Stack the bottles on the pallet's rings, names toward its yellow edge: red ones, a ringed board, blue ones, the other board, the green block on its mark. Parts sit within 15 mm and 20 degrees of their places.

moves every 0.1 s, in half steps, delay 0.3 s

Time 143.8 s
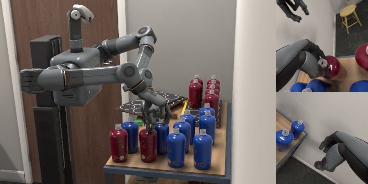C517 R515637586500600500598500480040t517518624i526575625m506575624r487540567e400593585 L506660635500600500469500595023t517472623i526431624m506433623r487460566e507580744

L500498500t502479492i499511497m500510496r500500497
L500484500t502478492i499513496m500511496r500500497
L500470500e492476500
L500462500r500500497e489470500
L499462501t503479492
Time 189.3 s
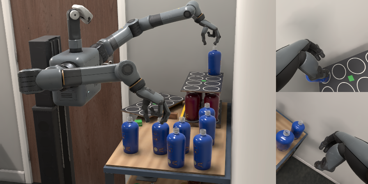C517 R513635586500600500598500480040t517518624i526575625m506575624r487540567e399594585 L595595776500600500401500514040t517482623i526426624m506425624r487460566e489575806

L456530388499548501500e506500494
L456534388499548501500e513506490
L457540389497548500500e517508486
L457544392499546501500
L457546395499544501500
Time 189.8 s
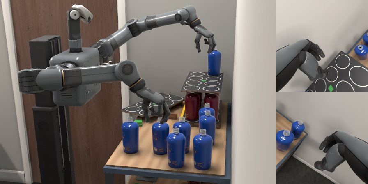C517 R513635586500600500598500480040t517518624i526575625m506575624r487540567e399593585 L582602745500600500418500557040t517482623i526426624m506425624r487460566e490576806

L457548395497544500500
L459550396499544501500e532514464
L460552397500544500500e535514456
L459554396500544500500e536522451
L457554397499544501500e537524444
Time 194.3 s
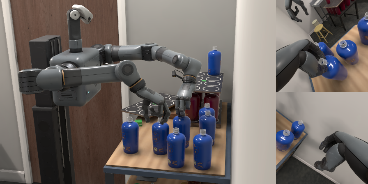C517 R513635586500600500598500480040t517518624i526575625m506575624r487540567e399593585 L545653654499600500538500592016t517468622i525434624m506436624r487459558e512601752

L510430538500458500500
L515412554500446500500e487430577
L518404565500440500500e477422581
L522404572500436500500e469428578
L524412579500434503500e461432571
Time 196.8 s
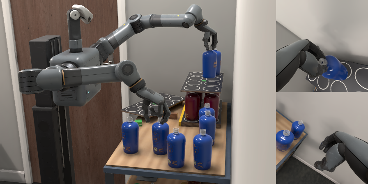C517 R513635586500600500598500480040t517518624i526575625m506575624r487540567e399593585 L597600769499600499424498435016t517468622i525434624m506436624r487458557e497569790

L515526534501480499500e519522477
L504528513503492500500e508514494
L499522501
L499514499500500500500
L499506499
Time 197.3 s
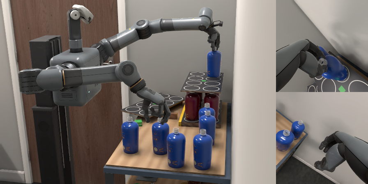C517 R514635586500600500598500480040t517518624i526575625m506575624r487540567e399594585 L605606786499600499450499413016t517468622i525434624m506436624r487458557e503575782

hold
hold
hold
Lt501489497i500505499m500506498
Lt500499500i500500501m500501500
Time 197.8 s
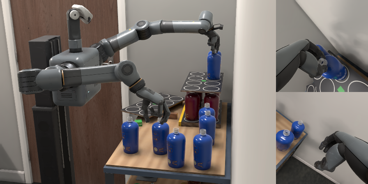C517 R513635586500600500598500480040t517518624i526575625m506575624r487540567e399593585 L605609786500600499451499413017t517469623i525434624m506436624r487458557e503576783

L501502501t500501500i500499500m500499500
L501498501t500501500i500498500m500498500
L500484500t500501500m500498500
L499464499t500502500i500497500m500497500
L497432494500504500500t500510500i501492500m500491500r500501504
L496406485500510500500t500510500i501493500r500501505
L491402461500524500500i500496500r500502506
L488414435500542500500r500501506
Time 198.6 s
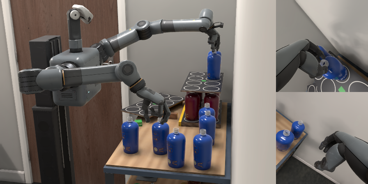C517 R513635586500600500598500480040t517518624i526575625m506575624r487540567e399593585 L605603786499600499451499413024t517472623i526431624m506433624r487458557e504574779

L482440415500558500500e468456530
L477468400500570500500e463462550
L474496391500574500500e470482551
L474516389500576500500r500500501e479496544
L476534387497576500500e488506538
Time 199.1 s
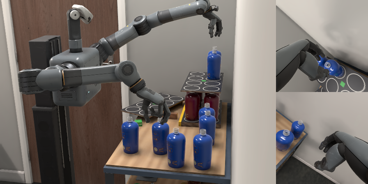C517 R513635586500600500598500480040t517518624i526575625m506575624r487540567e399593585 L601582770499600500422499438039t517481623i526425625m506425624r487460566e498565780

L477546389497574500500e498514528
L476556393499572501500e505520518
L476566399499568501500e510524510
L477572403496566501500e516528504
L479576404496564501500e521532495
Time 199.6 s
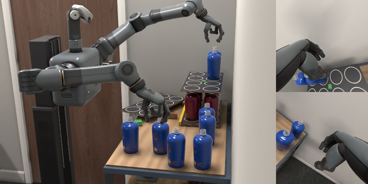C517 R513635586500600500598500480040t517518624i526575625m506575624r487540567e399593585 L594588740500600501400500504039t517481623i526425625m506425624r487460567e496567789

L479580407499562501500e525534485
L479584410499560501500e529540478
L480586411497560500500e531544471
L480584414497558500500e533548463
L480584417499556501500e533550451
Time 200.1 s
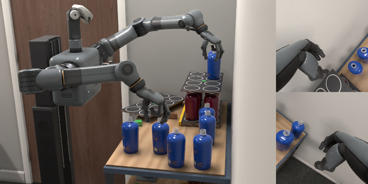C517 R513635586500600500598500480040t517518624i526575625m506575624r487540567e399593585 L587608714500600501421499561039t517481623i526425625m506425624r487460567e502575786

L480588417499556501500e532554442
L482588418500556500500e529558430
L483586422499554499500e524562423
L485580430499548499500e514556419
L486570439500540500500
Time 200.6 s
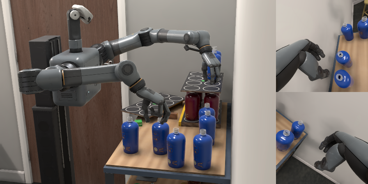C517 R513635586500600500598500480040t517518624i526575625m506575624r487540567e399593585 L582631690499600500465500594039t517481623i526425625m506425624r487460567e510589771

L488548458500528500500
L493530476500518500500
L497512492
hold
hold
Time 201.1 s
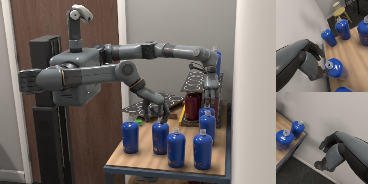C517 R513635586500600500598500480040t517518624i526575625m506575624r487540567e399594585 L578650674498600499502501600039t517481623i526425625m506425624r487460567e512601751

hold
hold
L500500500
L503500500
hold
hold
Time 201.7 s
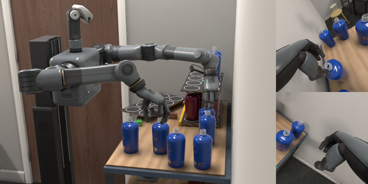C517 R513635586500600500598500480040t517518624i526575625m506575624r487540567e399594585 L578651673498600499504501600039t517481623i526425625m506425624r487460567e512601751

hold
L500510500
L500520500t500498500i500502500m500502500
L500532500t500496500i500505500m500504500
L500538500500502497500m500504500
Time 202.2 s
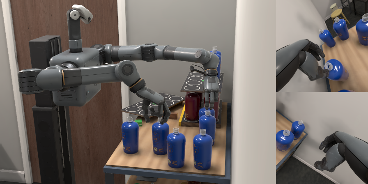C517 R513635586500600500598500480040t517518624i526575625m506575624r487540567e399594585 L578652673498600499504501600039t517481623i526425625m506425624r487460567e512602750

L499534501t500497500i500504500m500504500
L499524501500500500500t500497500
L501512501t500502500i500499500m500499500
L500504500t500495499i500503499m500502499r500499499
Lt500500501i500501500m500501500r500499500
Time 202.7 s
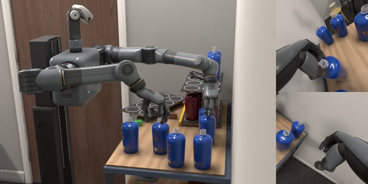C517 R513635586500600500598500480040t517518624i526575625m506575624r487540567e399594585 L578660673499600499505501600030t517477623i526431624m506430624r487460567e512606750

Lt500498500
Lt501490498i500505499m500505499r500500498
Lt500497500i500503500m500503500r500501500
Lt500498501i500503501m500504501
Lt499505501i500498501m500503501
